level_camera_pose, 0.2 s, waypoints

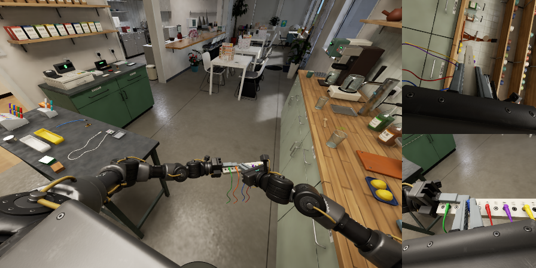R 196 556 400, -32 50 80, 93 1 37, 6. L 171 599 429, 100 0 8, 0 -100 0, 19. Head 24 41. Camera 726, 0 66 75, 100 0 0
R549639350468550580593501537006 L543650357600500508500400500019 E500500

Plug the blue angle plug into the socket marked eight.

R549640350468550580593500537000 L543649357600499508499400500000
